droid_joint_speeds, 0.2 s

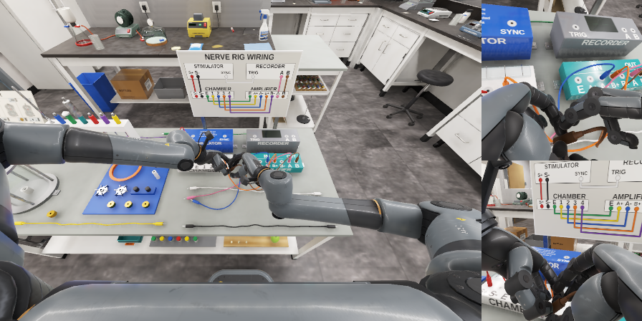R joints 34 53 -76 121 -18 -43 125, 487 28 150, 19 63 -75, 98 -3 21, 27, tips 17 25 124, 25 69 125, 6 69 124, -13 40 66. L joints 78 66 -103 117 86 -22 87, 488 40 128, -44 -67 -60, -83 5 55, 0, tips 17 -36 107, 25 -57 109, 6 -45 63, -14 -43 56. Torso joints 716. Base. Head 0 52. Camera 125 0 664, 62 0 -79, 0 -100 0

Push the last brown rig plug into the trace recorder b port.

[0.00, 0.00, 0.00, 0.01, 0.00, -0.01, 0.00, 0.71, 0.000, 0.000, 0.000, 0.000, 0.000, 0.000, 0.000, 0.000, 0.000, 0.002, -0.001, 0.006, 0.00, 0.01, 0.00, 0.01, -0.01, 0.00, 0.01, 1.00, 0.000, 0.000, 0.000, 0.000, 0.000, 0.000, 0.000, 0.000, 0.000, 0.000, 0.000, 0.000, 0.000, 0.000, 0.000, 0.00, 0.00, 0.00]
